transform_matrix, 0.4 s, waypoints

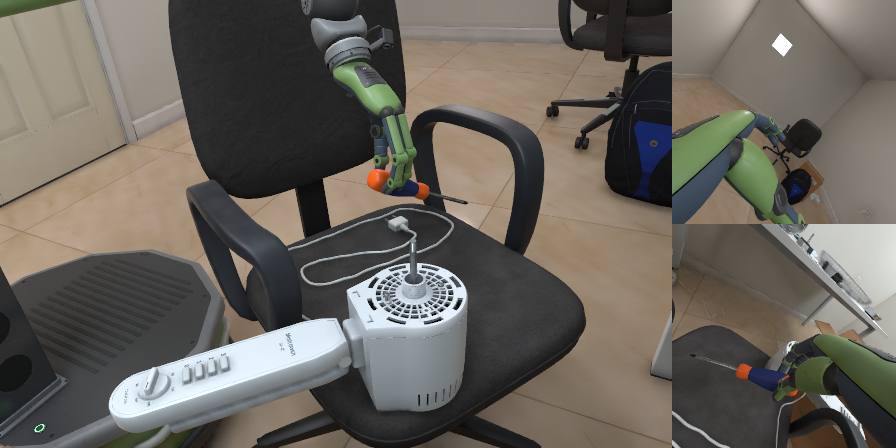R 197 -646 642, -13 4 -99, -50 -86 3, 25, tips 19 45 146, 26 86 145, 6 85 147. L 533 -87 1014, 38 -88 -27, -92 -36 -12, 118, tips 15 27 141, 23 -110 144, 6 -110 144. Camera -432 -980 987, 72 47 -52, 50 -86 -10
right matrix: 0.854 -0.503 -0.133 0.197 -0.502 -0.864 0.041 -0.646 -0.135 0.032 -0.990 0.642; gripper: 0.025; thumb: 0.019 0.045 0.146; index: 0.026 0.086 0.145; middle: 0.006 0.085 0.147
left matrix: -0.005 -0.924 0.381 0.533 -0.295 -0.363 -0.884 -0.087 0.956 -0.117 -0.270 1.014; gripper: 0.118; thumb: 0.015 0.027 0.141; index: 0.023 -0.110 0.144; middle: 0.006 -0.110 0.144

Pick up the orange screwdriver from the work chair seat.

right matrix: 0.814 -0.192 -0.548 0.156 -0.131 -0.980 0.149 -0.667 -0.566 -0.050 -0.823 0.761; gripper: 0.010; thumb: 0.023 0.086 0.131; index: 0.024 0.065 0.142; middle: 0.006 0.063 0.142
left matrix: -0.005 -0.925 0.381 0.533 -0.295 -0.363 -0.884 -0.087 0.956 -0.116 -0.271 1.014
